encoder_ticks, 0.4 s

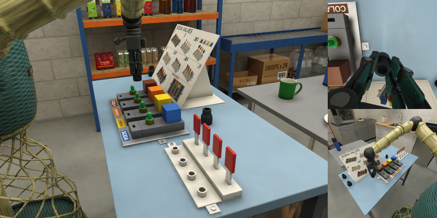R joints 115 22 70 113 -72 -72 -79, 604 73 107, 1 0 -100, 29 96 1, 25. Torso joints 591. Base. Camera 445 -998 405, 23 88 -42, 96 -27 -4
3356,2295,2841,3338,1224,1232,1155,25,591,0,0,2048

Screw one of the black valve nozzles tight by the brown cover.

3347,2387,2895,3400,1215,1163,644,0,591,0,0,2048
